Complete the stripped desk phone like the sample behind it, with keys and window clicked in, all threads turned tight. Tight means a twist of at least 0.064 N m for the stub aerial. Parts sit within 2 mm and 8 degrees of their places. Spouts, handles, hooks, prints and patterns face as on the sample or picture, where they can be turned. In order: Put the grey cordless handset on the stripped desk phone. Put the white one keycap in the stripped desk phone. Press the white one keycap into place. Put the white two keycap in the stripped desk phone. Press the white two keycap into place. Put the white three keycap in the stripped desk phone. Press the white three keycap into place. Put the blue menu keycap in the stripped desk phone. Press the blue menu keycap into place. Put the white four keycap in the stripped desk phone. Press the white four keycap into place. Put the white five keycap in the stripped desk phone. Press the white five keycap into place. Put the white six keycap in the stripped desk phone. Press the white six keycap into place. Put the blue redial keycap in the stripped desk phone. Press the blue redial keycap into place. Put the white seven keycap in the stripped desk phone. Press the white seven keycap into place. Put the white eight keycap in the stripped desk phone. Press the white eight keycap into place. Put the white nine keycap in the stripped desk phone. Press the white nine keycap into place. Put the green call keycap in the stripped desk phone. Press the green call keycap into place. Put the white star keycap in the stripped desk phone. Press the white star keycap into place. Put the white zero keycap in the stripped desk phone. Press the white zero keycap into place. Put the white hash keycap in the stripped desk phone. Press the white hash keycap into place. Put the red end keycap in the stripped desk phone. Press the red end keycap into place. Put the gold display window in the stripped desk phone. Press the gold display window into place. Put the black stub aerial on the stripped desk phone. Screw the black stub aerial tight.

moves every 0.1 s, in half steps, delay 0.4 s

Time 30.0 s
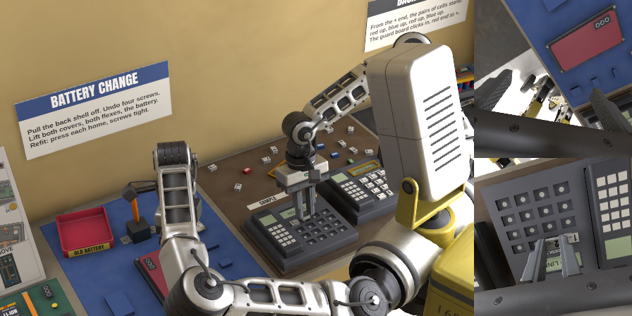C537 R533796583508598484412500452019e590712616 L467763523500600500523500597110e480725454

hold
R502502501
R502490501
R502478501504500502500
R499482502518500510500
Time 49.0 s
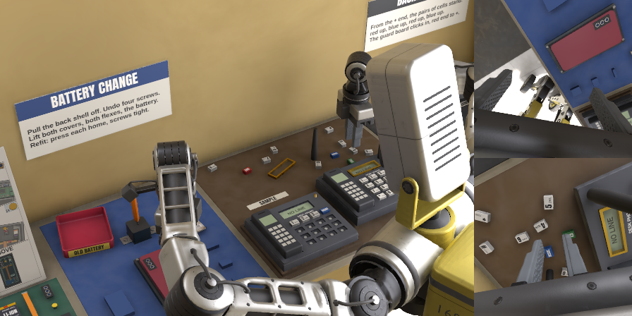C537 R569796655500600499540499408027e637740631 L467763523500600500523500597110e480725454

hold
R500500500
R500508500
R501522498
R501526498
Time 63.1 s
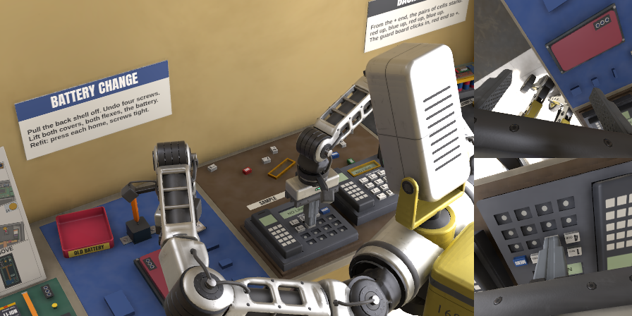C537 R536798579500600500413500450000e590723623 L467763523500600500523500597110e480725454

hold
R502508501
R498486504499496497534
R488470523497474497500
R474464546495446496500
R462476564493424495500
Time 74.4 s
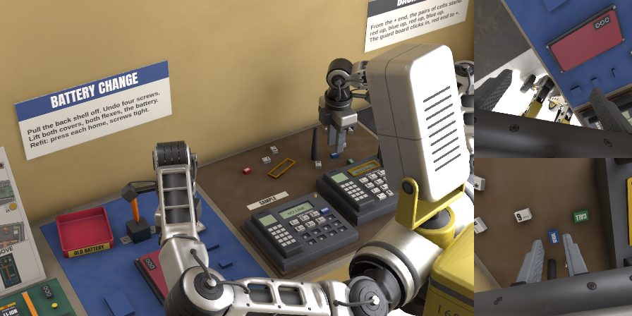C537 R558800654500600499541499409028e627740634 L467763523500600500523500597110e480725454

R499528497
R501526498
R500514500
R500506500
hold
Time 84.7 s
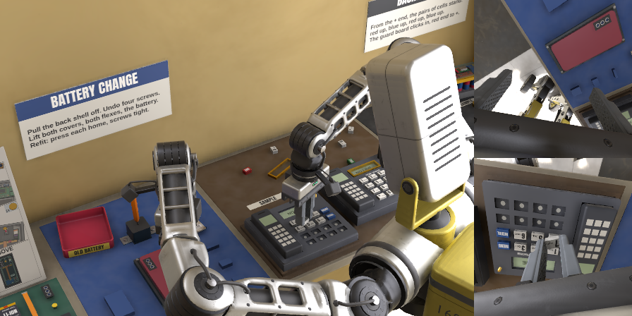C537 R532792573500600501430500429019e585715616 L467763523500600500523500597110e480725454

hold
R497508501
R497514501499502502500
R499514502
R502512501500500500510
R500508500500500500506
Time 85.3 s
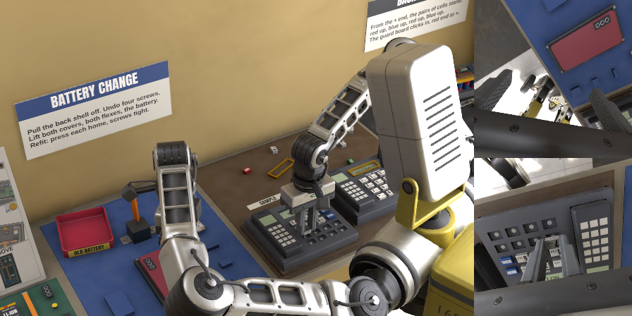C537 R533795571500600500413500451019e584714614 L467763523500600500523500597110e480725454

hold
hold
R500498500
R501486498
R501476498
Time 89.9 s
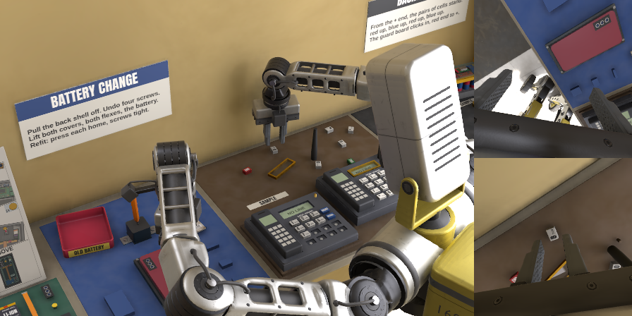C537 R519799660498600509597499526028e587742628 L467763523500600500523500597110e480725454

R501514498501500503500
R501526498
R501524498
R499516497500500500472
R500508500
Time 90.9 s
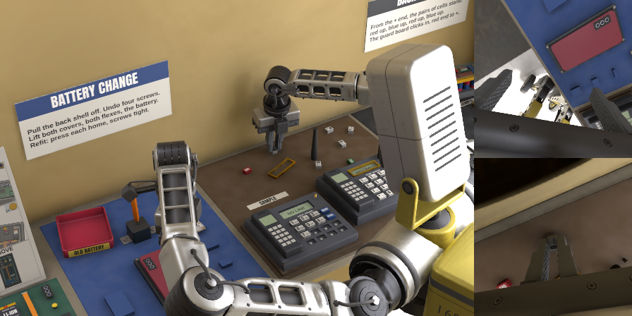C537 R519805660496599510594500535013e588745629 L467763523500600500523500597110e480725454

R512468444500528500500
R519466419498540499500e531464504
R524470402498546499500e528460501
R527472394498546499500
R527476392498546499500
R526478392498548499500
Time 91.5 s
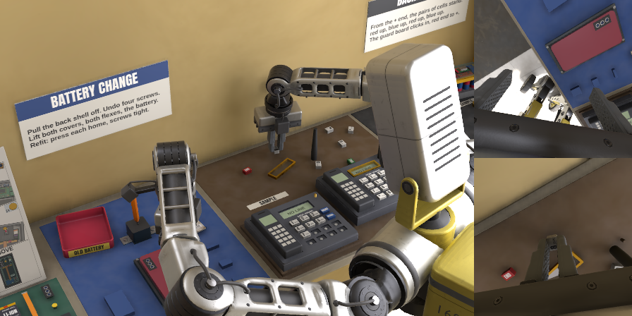C537 R520801653497599510597500523013e592742630 L467763523500600500523500597110e480725454

R526482390498548499500
R526484390498546499500
R525488389498546499500
R525490389500546500500e477470482
R526494390500548500500e472468478
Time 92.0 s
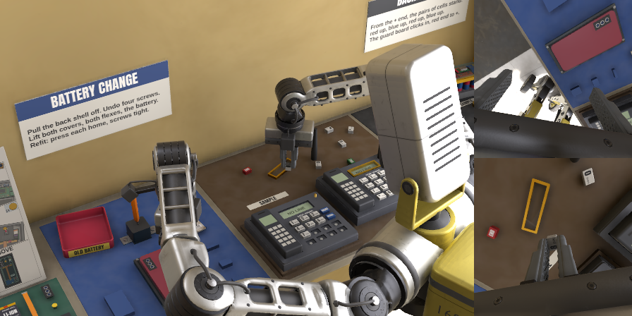C537 R527793625502599510598500479013e597733630 L467763523500600500523500597110e480725454

R526500392498548499500e467472475
R523508399498546499500
R521514413498546499500
R514520441498540499500
R507522468500530500500
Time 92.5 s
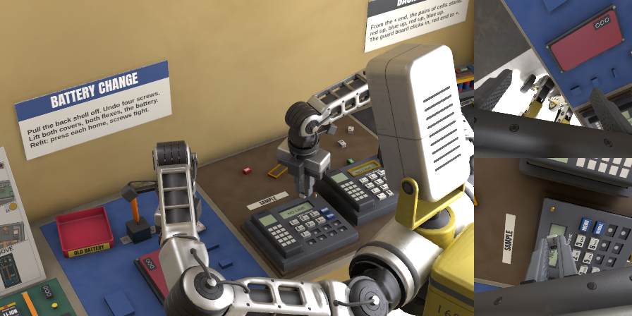C537 R534790594506599509580501439013e593725626 L467763523500600500523500597110e480725454

R503516488500516500500
hold
R500500500
hold
R500500500
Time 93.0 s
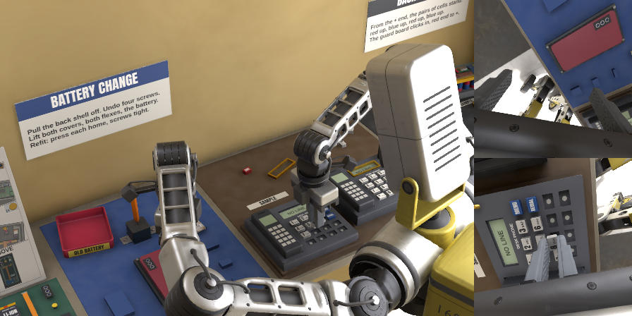C537 R539794575509599506551500414013e584722620 L467763523500600500523500597110e480725454

R499508502
R499514502
R500514500
R501512498500502500510
R500508500500502500506
hold
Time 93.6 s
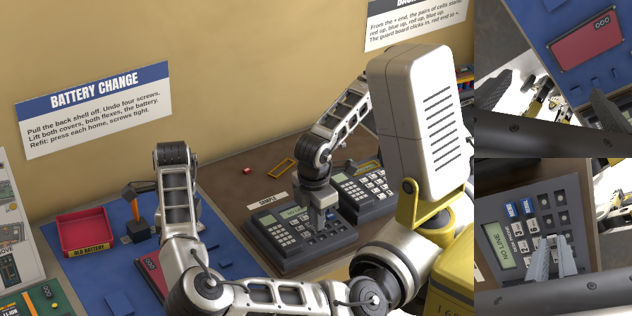C537 R539796574509599505549500413013e584722620 L467763523500600500523500597110e480725454

hold
R499502502
R499490502
R499478502497500501500
R500482500494500510500
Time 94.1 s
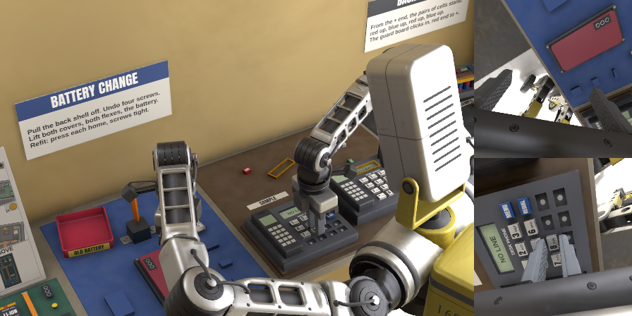C537 R539798574509599505549500413019e583723620 L467763523500600500523500597110e480725454

R498494499490500518500
R498500499493500512500
hold
hold
R502500501500500500481
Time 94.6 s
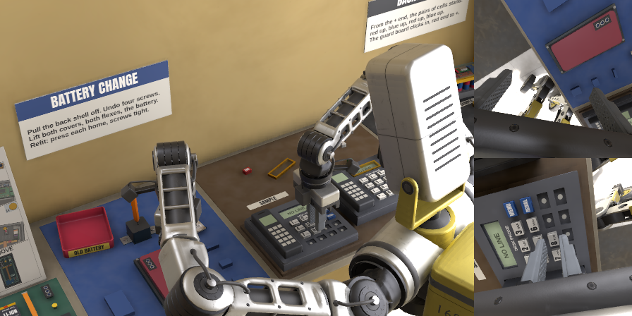C537 R539795574504600502549500413019e586723621 L467763523500600500523500597110e480725454

hold
R500500500
hold
R500502500
R500514500
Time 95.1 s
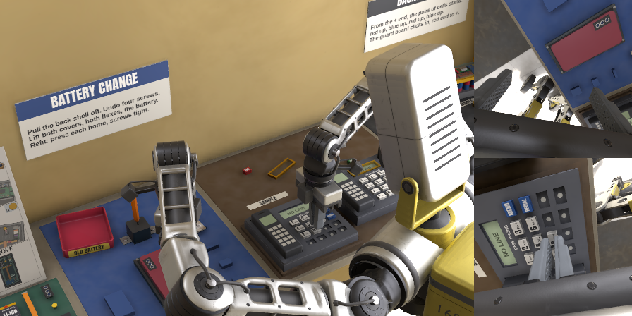C537 R539795574500600500549500413000e589724623 L467763523500600500523500597110e480725454

R500526500e493502497
R500532500e492506499
R500530500
R500532500
hold
hold
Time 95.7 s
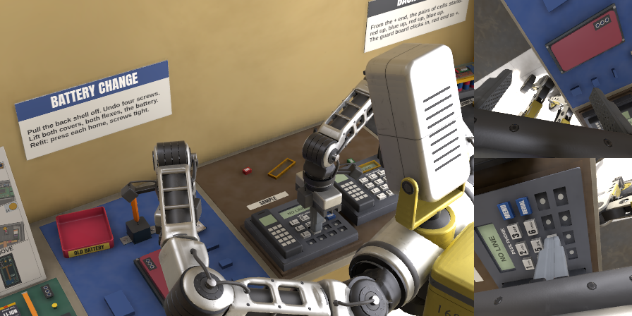C537 R539798574500600500549500413000e588724623 L467763523500600500523500597110e480725454

hold
R500508500
R500486504498500499534
R508468532
R518460566
R525472591
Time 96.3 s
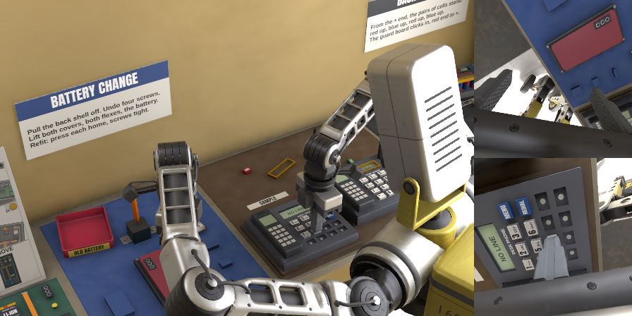C537 R539798574499600500549501413000e588724623 L467763523500600500523500597110e480725454

R527484602
R529490607e580518520
R531494608501502498500e574518514
R529498607e565522510
R528502609
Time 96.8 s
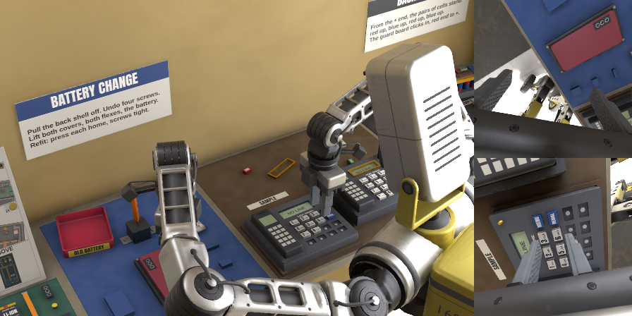C537 R542791587500600499549500413034e601725628 L467763523500600500523500597110e480725454

R528502609
R531504608502502501500
R529508607
R529510607
R527514607e513510501
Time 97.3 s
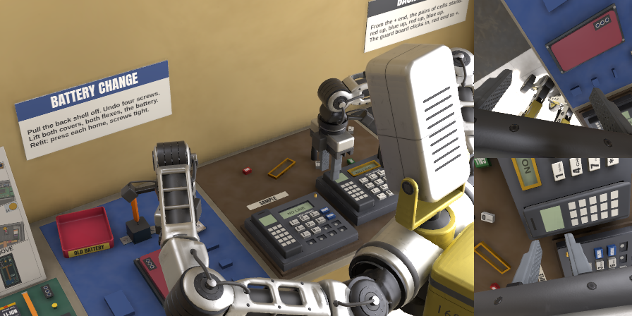C537 R550790617500600499548499412034e621731632 L467763523500600500523500597110e480725454

R528518605e504506502
R525524595503502499500
R521528580
R513528553
R507526529
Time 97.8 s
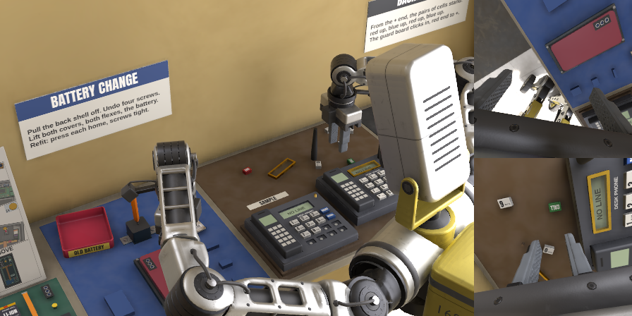C537 R559792647500600499547499412034e630737633 L467763523500600500523500597110e480725454

R502516512
R498506504500500500500
R500500500
hold
R500502500
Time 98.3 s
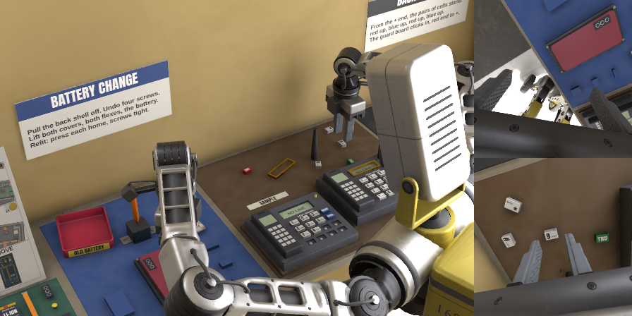C537 R564799666500600500546500411034e628740633 L467763523500600500523500597110e480725454

R498514499
R499526497
R499524497
R500516500500500500466
R500508500
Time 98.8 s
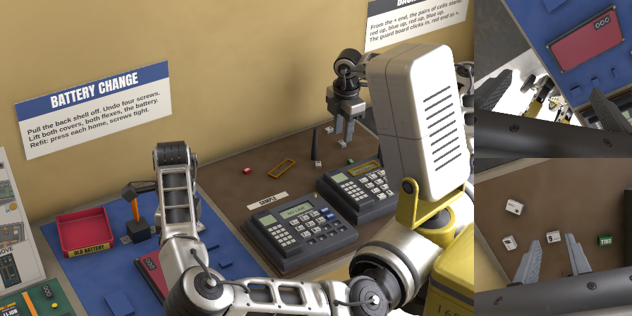C537 R564800666500600500546500411034e628741634 L467763523500600500523500597110e480725454

hold
hold
R499498497
R498482490500494500500
R496464479500484500500
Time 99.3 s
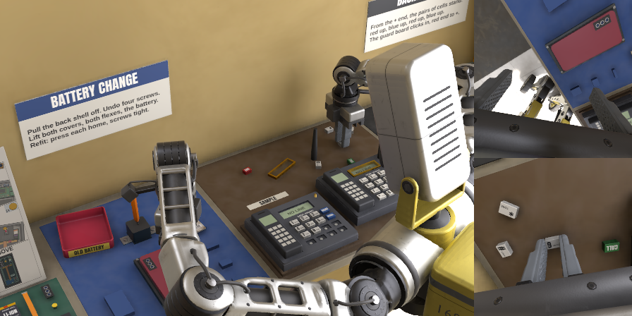C537 R564805666500600500546500411019e628742634 L467763523500600500523500597110e480725454

R490454450500468500500
R483452421500454500500
R479458400500450500500e507480494
R478468391498448499500e500480496
R477476389498448499500e490482498
R476482386498448499500e481482499
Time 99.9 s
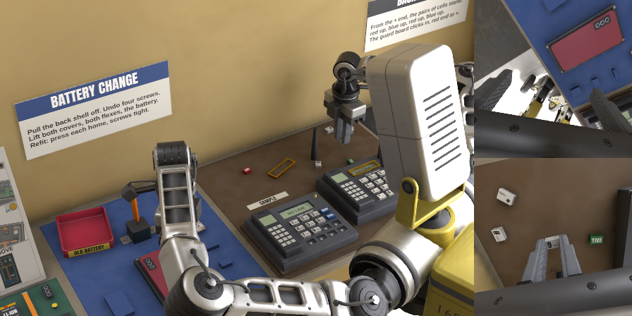C537 R563799660500600500558500418019e630740633 L467763523500600500523500597110e480725454

R474486385498448499500e470484500
R474490385497448501500e461480499
R474494385497448501500
R475496383498448499500
R475502383500448500500
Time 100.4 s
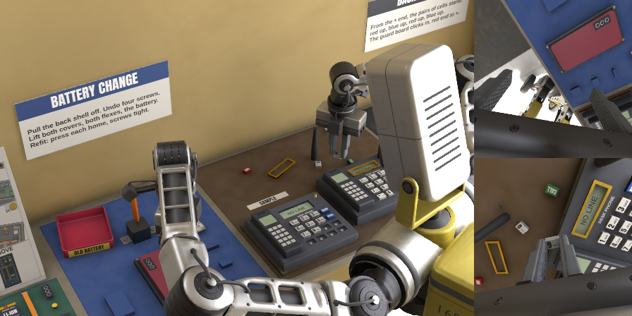C537 R556790630500600501590500456019e628735632 L467763523500600500523500597110e480725454

R476508386499448502500e423478487
R476516397497448501500e421480482
R479522409498448499500
R487526438498456499500
R492526466497468501500
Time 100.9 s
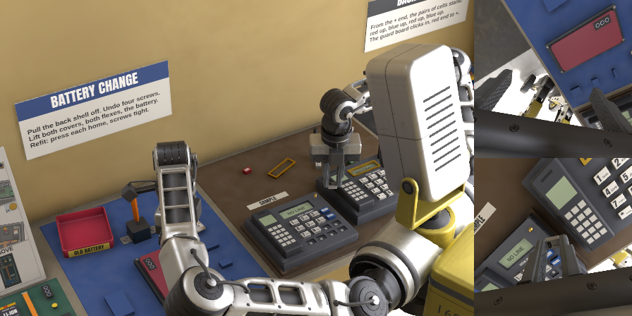C537 R550788598500600501600500505019e613729631 L467763523500600500523500597110e480725454

R496518488499482502500
hold
hold
hold
hold
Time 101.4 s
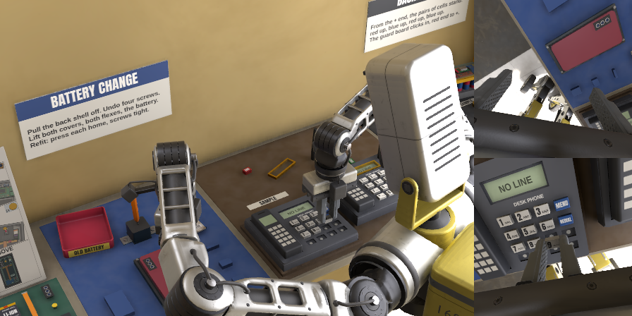C537 R545794578500600500588500547019e596728628 L467763523500600500523500597110e480725454

R500506500
R499514502
R499516502
R500512500500500500510
R501506498500500500506
R500500500
R500490500
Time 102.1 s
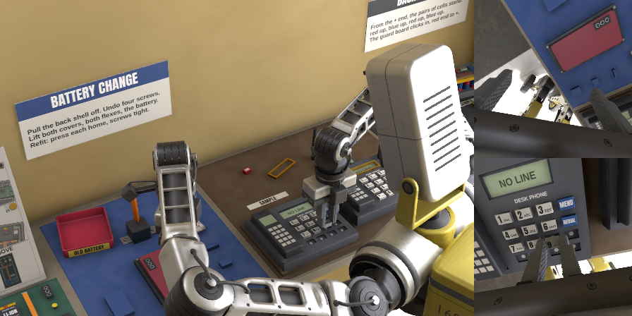C537 R545797578500600500587500549019e595729628 L467763523500600500523500597110e480725454

R500478500
R500482500
hold
hold
R500500500500500500475
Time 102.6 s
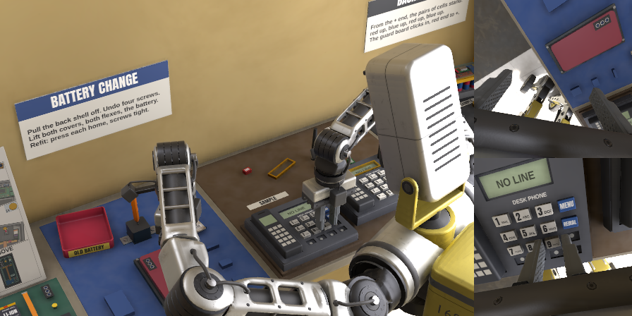C537 R545797578500600500587500549025e595729628 L467763523500600500523500597110e480725454

hold
hold
hold
R500502500
R500512500
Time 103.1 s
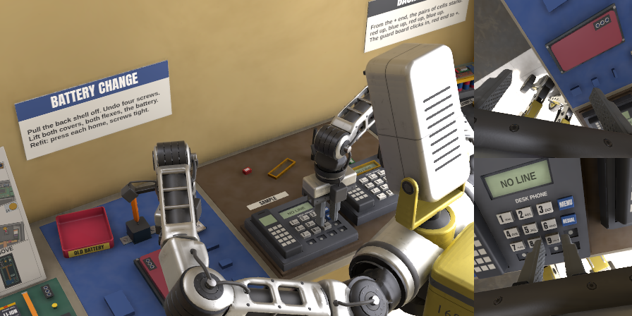C537 R545795578500600500587500549016e596729628 L467763523500600500523500597110e480725454

R500524500
R500532500
R500532500
R500532500
hold
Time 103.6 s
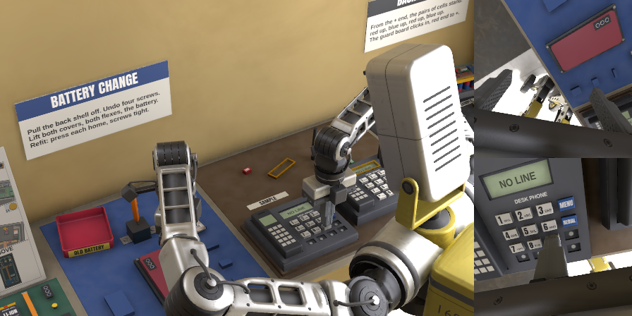C537 R545797578500600500587500549000e595729628 L467763523500600500523500597110e480725454

hold
hold
R500508500
R500484506499500497528e509488499
R502462536e535482504
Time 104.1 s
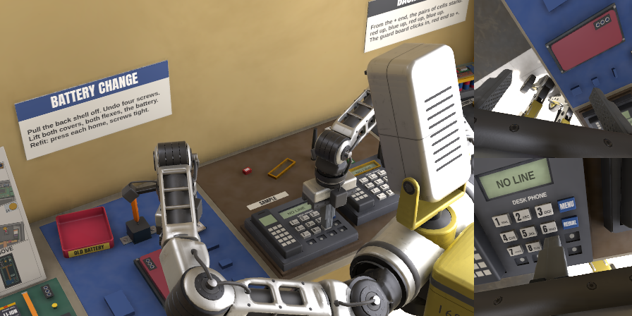C537 R545798578499600501587500549000e595730628 L467763523500600500523500597110e480725454

R506448570500502500500
R507458598499504502500
R511470613
R520478619500502500500
R527486617501504498500
R536494617e566518504
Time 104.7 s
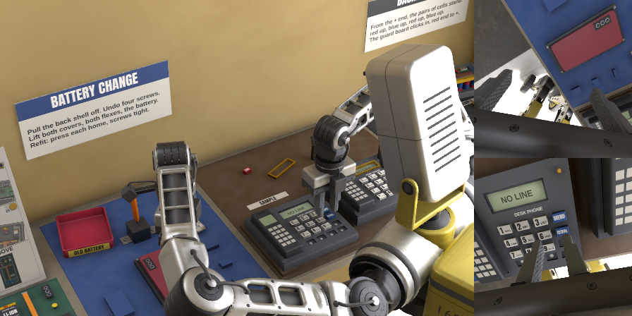C537 R546791586500600500588500548028e602728629 L467763523500600500523500597110e480725454

R544502614502504501500e567520500
R552510610502504501500e564526498
R557524604e558528496
R554540590501502498500
R544554570503504499500
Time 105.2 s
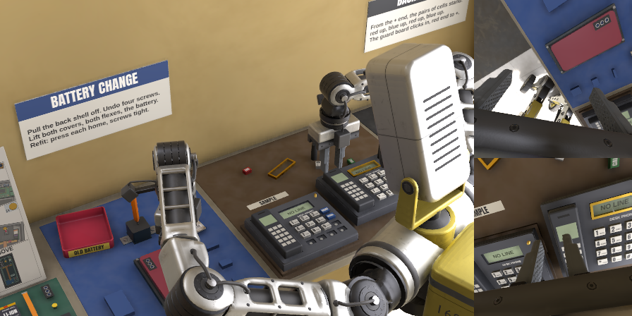C537 R552786618500600499589500546028e622734633 L467763523500600500523500597110e480725454

R527552544
R512542518500502500500
R502524505
hold
hold
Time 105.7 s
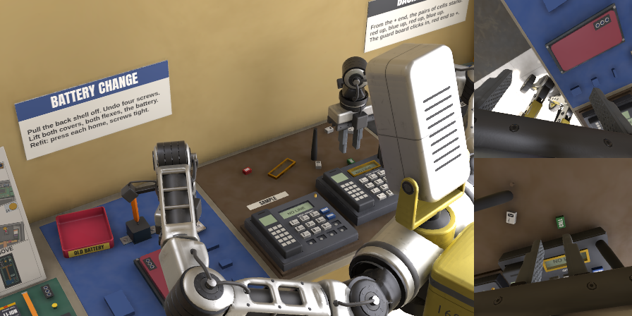C537 R566794644500600499590500543028e637742632 L467763523500600500523500597110e480725454

hold
hold
R499514497502500501500
R499528497
R501526498
R500516500500500500472
